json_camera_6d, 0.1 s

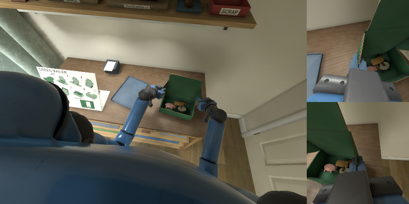R 315 -17 785, -4 -39 92, 100 -6 2, 6. L 69 -88 825, 51 -24 83, 76 58 -30, 6. Base. Camera 833, 0 -49 -87
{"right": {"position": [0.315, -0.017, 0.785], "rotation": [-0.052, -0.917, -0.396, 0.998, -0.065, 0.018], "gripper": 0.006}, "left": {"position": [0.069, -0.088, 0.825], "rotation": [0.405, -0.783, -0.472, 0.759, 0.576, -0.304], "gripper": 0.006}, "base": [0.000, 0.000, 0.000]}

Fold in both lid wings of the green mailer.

{"right": {"position": [0.306, -0.017, 0.785], "rotation": [0.043, -0.916, -0.399, 0.997, 0.067, -0.047], "gripper": 0.000}, "left": {"position": [0.076, -0.084, 0.823], "rotation": [0.324, -0.834, -0.447, 0.852, 0.463, -0.246], "gripper": 0.000}, "base": [0.000, 0.000, 0.000]}
